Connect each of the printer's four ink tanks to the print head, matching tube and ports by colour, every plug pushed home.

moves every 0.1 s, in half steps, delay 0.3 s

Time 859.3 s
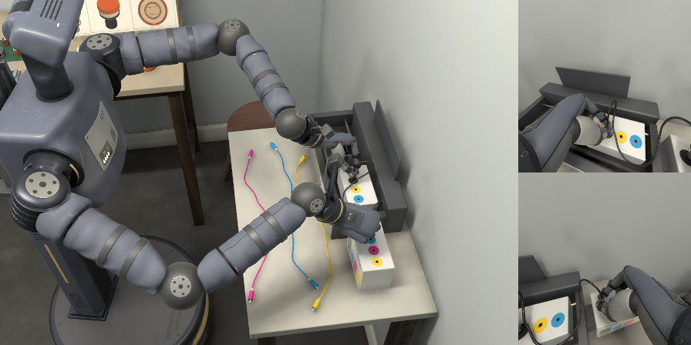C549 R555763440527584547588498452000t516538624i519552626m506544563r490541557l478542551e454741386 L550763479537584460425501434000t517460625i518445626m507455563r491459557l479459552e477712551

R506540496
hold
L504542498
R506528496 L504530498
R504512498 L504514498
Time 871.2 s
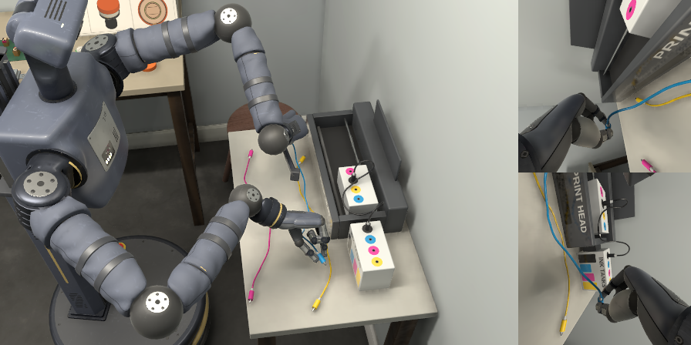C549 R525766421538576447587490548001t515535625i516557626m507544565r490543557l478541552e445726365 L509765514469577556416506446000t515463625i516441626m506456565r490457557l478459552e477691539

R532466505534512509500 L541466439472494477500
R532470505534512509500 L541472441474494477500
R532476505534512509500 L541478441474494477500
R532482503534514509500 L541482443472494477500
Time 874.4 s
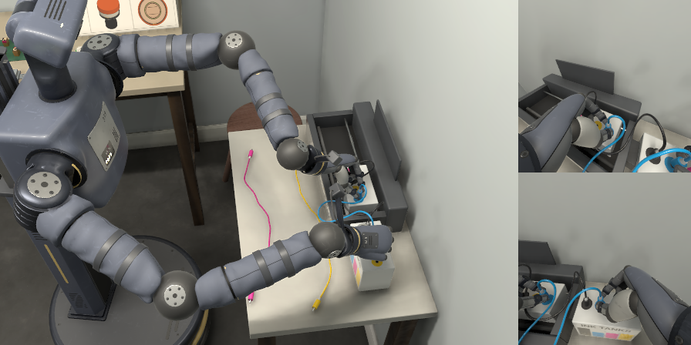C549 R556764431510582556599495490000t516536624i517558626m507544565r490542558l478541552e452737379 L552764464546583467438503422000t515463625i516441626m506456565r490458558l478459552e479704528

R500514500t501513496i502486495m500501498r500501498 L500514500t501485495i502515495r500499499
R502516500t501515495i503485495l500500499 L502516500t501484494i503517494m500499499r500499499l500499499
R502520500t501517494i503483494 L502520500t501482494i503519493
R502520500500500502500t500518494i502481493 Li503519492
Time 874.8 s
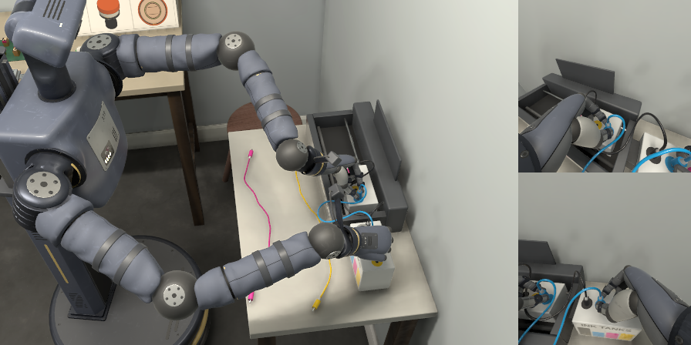C549 R556765431510582556599495490000t516536624i516557626m507544564r490542557l478542552e452737379 L552765464546582467438504422000t516463625i516441626m506455564r490458557l478459552e479705528

Rt500517494 Lt500482493
Lt499482493
hold
Rt500518493 L504514500500500504500t499481493i501520492
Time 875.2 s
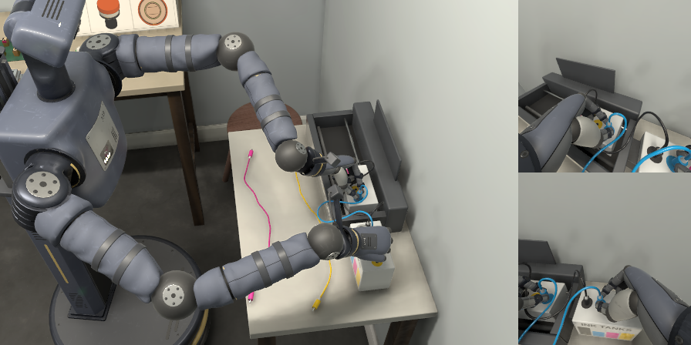C549 R556765431510582557599494490000t517537624i516557626m507545563r490543556l478542551e452738380 L551765464546582467438504422000t517462625i518441626m506455563r490457556l478458551e479705528

R504518500500500512500i504480492 L506514500494502510500i502521492
R506518498502500518500 L508516500494502516500
R504520498512500506500t500518493 L504516498506500506500
R498518496518500488500 L498516494516500490500
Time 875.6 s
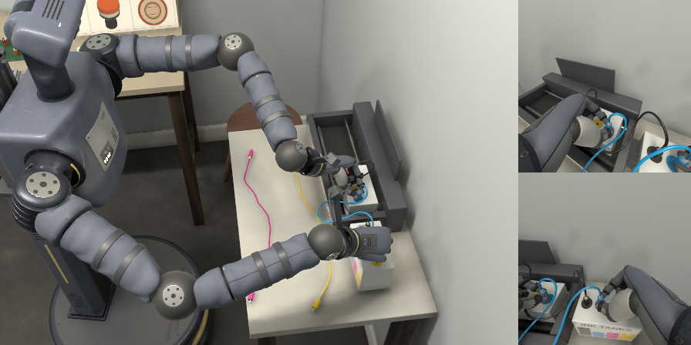C549 R556765431510582557599495490000t517537624i516558626m507545563r490543556l478542551e452737380 L551765464545582466438502422000t517462625i516441626m506455563r490457556l478458551e479705529

R494516496504500480500 L496518496506500480500
R496514504486502480500e480510476 L496520504488500480500e501528526
R502512512478500496500 L502520510478500496500e503538544
R508510512478500514500t501518493i498479491 L508516510478500514500e499536540
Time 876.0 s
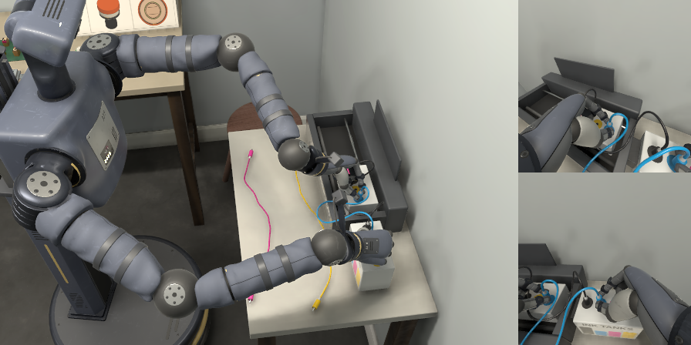C549 R556766430509577563599497489000t517537624i521557627m507545563r490543556l478542551e451740380 L551766464545584469437505422000t518462625i520441626m506455563r490457556l478458551e479706527

R512514504492500524500 L514514504494500524500t501480492e500516508
R512514496508500524500 L514512498512502524500e500498480
R508514496512500506500t503518494i495479491 L506514496514502508500
R502514500506500488500 L500516498506500490500
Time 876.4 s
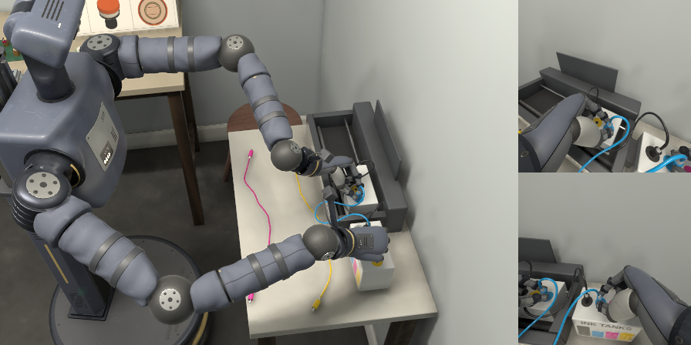C549 R555766431513584553599491490000t516537624i522557627m507545563r490543556l478542551e451738378 L551766464549577459438498422000t516462625i520442626m506455563r490457556l478458551e479711534

Rt505519493 L500516500t502480492
R500516502500500498500i504481492
R502516500
hold
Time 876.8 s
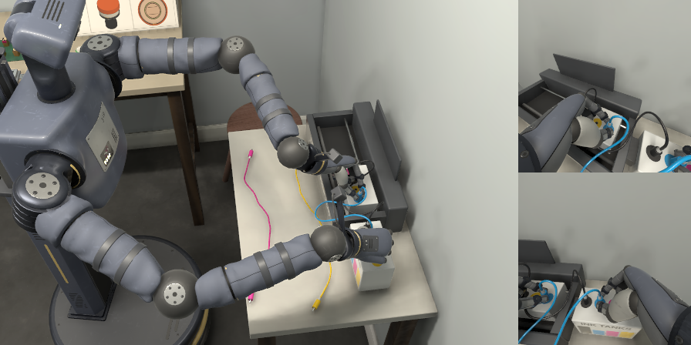C549 R556766431509581558599496489000t515536624i516557626m507545563r490543556l478542551e452738379 L551766464545581463437500422000t516462625i520441626m506455563r490457556l478458551e479711532

Lt503481493
R502508502t502518494 L504512502
R502506502t501514496i499484494 L504508502t502486495i499517493
R504504500t500505499i499495499 L504506502502498500500t500495498i499505498
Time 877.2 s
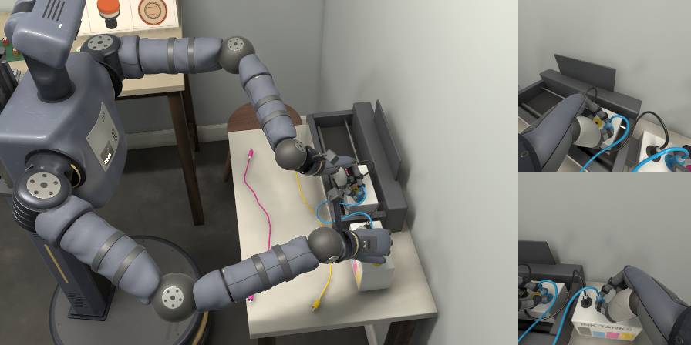C549 R556766431511581558599494489000t518536624i520557626m507545563r490543556l478542551e451738379 L551766464546581463437501422000t517462625i520441626m506455563r490457556l478458551e479711532

R502502500t500499500i500501500 L502504502t499500500i500499500
R502502500t501498500i501502500 Lt500501500i501497500
Rt500497499i501503499 L502504502500500502500t500503500i501497500
Rt500496500i501504500 Lt500504500i501496500
Rt498495499i498505499m500499505r500498503l500499504 Lt499506500i498496500m500501505r500502503l501502502
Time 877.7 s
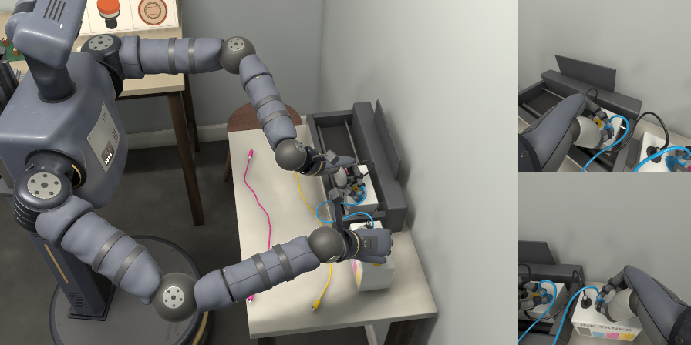C549 R556766430510581558599495489002t518535625i519559627m507545563r490543556l478542551e451738379 L551766464547581464438501422001t517464625i520440626m506455563r490457556l478458551e479711532

Rt497497500i497503500m500498507r500497504l500499503 Lt498504499i497499499m500502507r500501503l500501503
Rt497500500m500498507r500499505l501498506 Lm500502507r500502507l500501504
R498498502i497500499m500500506r500499503l500500503 L500496500t499500500i497501500m500500506r500500504l500501503
R500490504496500502500i498499499m500500504l500500503 L502488498502500502500m500500504r500501503l501502504
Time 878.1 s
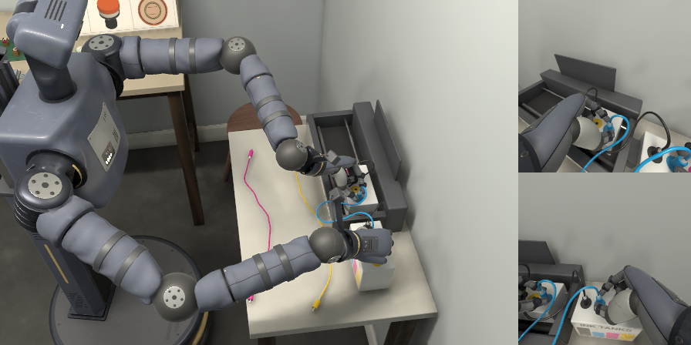C549 R556766430510581558599495489008t518531624i520562626m507545564r490543556l478541551e451738379 L552767464546581464438501422007t517468625i520436626m506455564r490457557l478458551e479711532

R502482506492500506500r500500502l500500502 L504480496504500506500r500500502
R502480508492500508500m500500502r500500502 L506478496506500508500m500500502r500500502l501501504
R502486506492500508500r500500502 L504484496504500508500r500500502l500500502
R502492504r500500502l501500501 L502492496502500504500r500500502
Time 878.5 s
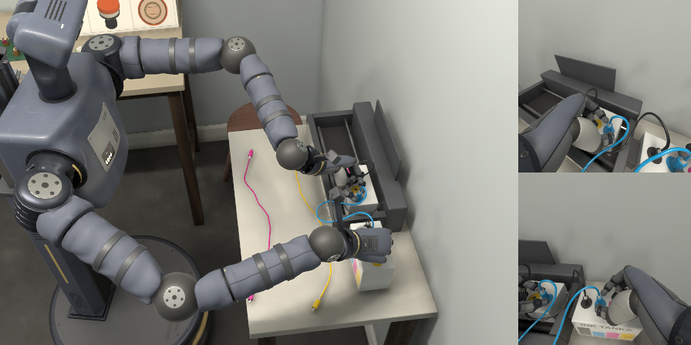C549 R556765431510582557599496490008t515531624i516563625m507544572r490540561l478540557e452737379 L552766464546582464438501422008t515470625i516436626m506456572r490459562l478460556e479710531

Rr500500502 Ll500500501
Rr500500502 Lr500501501
Rt499504500i500497500l500499501 Lt500495500i500507500
Rt500505500i501496500 Lt500494500
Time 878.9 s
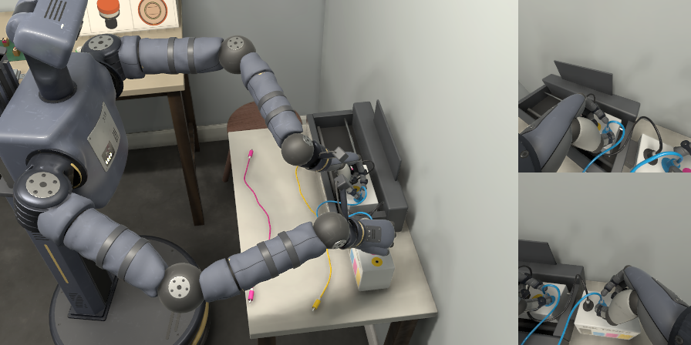C549 R556762432505585553599500490007t515531624i515563625m507544574r490540564l478540558e454733381 L552762463541585467438500422008t515469625i516437626m506456574r490459565l478461559e479708529

Rt500505500 Lt500494499i501508499
Rt500505500i500496500 Lt500494500i501508499
Rt500505500i500496500 Lt500495500
Rt500505500i500496500 Lt499500500i500502499
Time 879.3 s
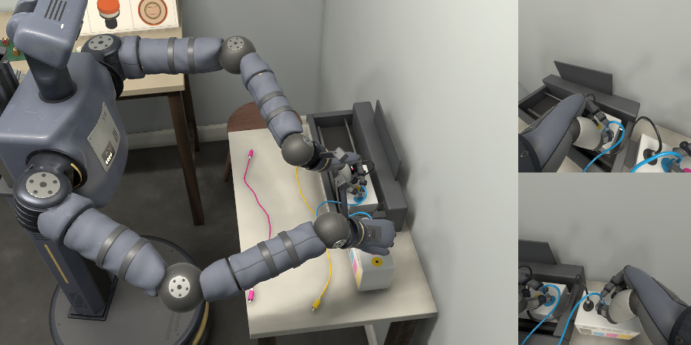C549 R556762432506585553599500490002t515535624i516560625m507544574r490540566l479539560e454733381 L553762463541585467438500422000t515464625i516443626m506456574r490460566l478461560e479708529

Rt500499500i501495500 Lt500493498i501509498m500500499r500500499l501499499
Rt500504499i500497499 Lt500488496i502514496m500500497r500500497l501500497
Rt500509497i501492497m500500498r500500499l500500498 Lt501487496
Rt501513496i502490496m500500497r500500497l501500497 Lm500500497r500500497l501500497
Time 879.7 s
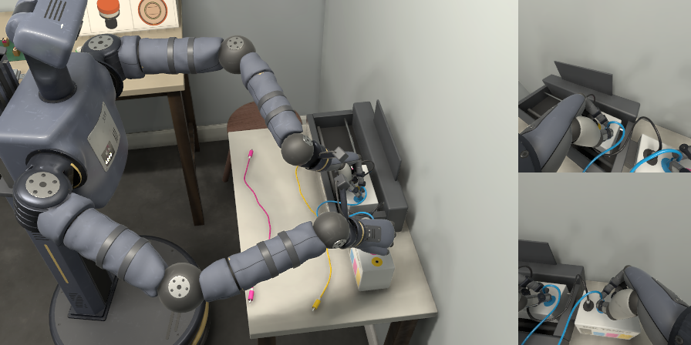C549 R556762432506585553599500490000t515538625i516557626m507544574r490540566l479539560e454733381 L552762463542585467438500422000t515463625i516445626m506456574r490460566l478461560e479708529

Li502513495m500500497r500500497l501500497
Rm500500497r500500497l501501497 Lt501487496m500500497
Rm500500497r500500497 Lm500500497r500500497l500500498
Rm500500497l501501498 Li502513495m500500497r500499497l500500498
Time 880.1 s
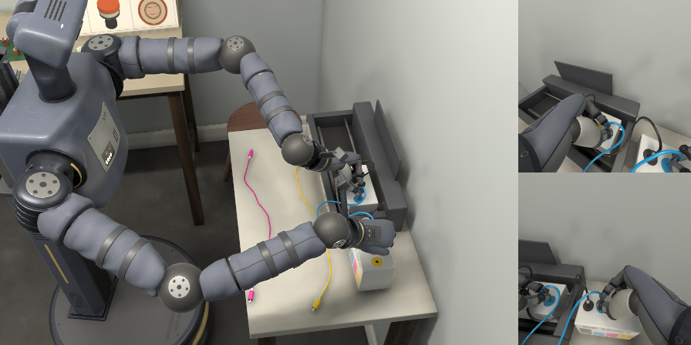C549 R556762432506585553599500490000t515539625i517556625m507544572r490540563l479539557e454733381 L553762463542585467438500422000t515463625i516447626m506456570r490460562l479461556e479708529

Rt500512496m500500497r500500497l500500498 Lm500500497l500500498
Ri501489496m500500497l500500498 Lm500500497r500499498l500499498
Rm500500497r500501497l500500498
Rm500500497l500501498 L500502502m500499497r500499498
Rt501512496m500500497
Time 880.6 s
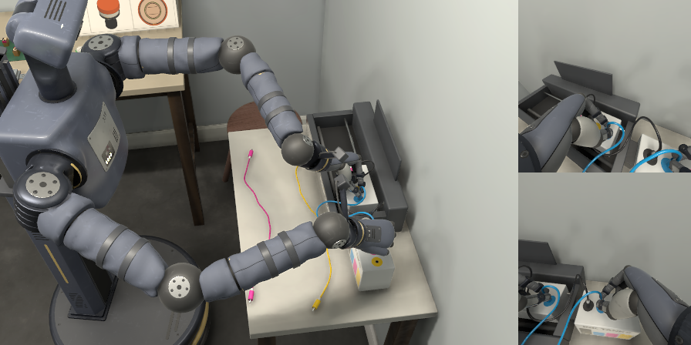C549 R556762432506585553599500490000t516539624i517556625m507544568r490540560l479540554e454733381 L552762463542585467438500422000t515462625i516447626m506456566r490459558l479461553e479708529

Rm500501498r499501498 Lr499499499l500499499
L502502500
Rm500501499r499501499l500501499
Lr500498499l500499499
